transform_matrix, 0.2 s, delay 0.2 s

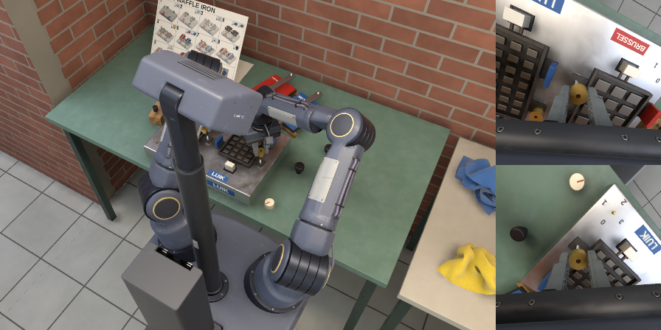R 429 110 986, 0 0 -100, -76 65 0, 24. L 425 326 986, 0 1 -100, -33 94 1, 24. Base. Camera -381 -335 2096, 52 32 -79, 51 -86 -1
right matrix: -0.653 -0.757 0.000 0.429 -0.757 0.653 0.000 0.110 0.000 0.000 -1.000 0.986; gripper: 0.024
left matrix: -0.944 -0.331 0.002 0.425 -0.331 0.944 0.007 0.326 -0.005 0.006 -1.000 0.986; gripper: 0.024
base: 0.000 0.000 0.000

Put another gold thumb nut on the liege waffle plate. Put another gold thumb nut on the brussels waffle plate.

right matrix: -0.653 -0.757 0.000 0.430 -0.757 0.653 0.001 0.110 -0.001 0.000 -1.000 0.982; gripper: 0.000
left matrix: -0.944 -0.331 0.002 0.426 -0.331 0.944 0.007 0.325 -0.005 0.006 -1.000 0.983; gripper: 0.000
